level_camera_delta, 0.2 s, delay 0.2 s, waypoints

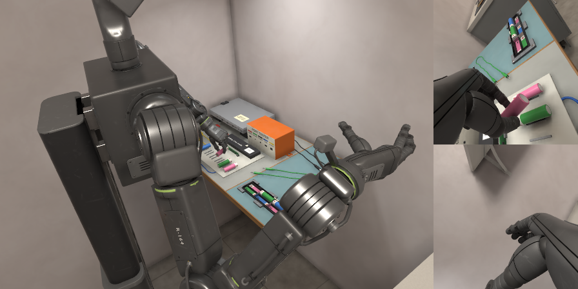R 234 303 489, 26 -13 96, 96 9 -25, 81, tips 13 -10 103, 18 89 104, 3 90 105, -11 90 102, -24 88 86. L -71 729 1131, 13 98 12, -80 3 61, 6, tips 13 -25 104, 13 -51 105, 6 -37 53, -8 -33 49, -18 -33 44. Base. Camera 805, -7 52 85, 99 12 0

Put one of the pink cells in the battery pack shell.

R500500500500500500500 L516496470496476500494t500489497i502511496m500499499r500499499l500499499 B500500500
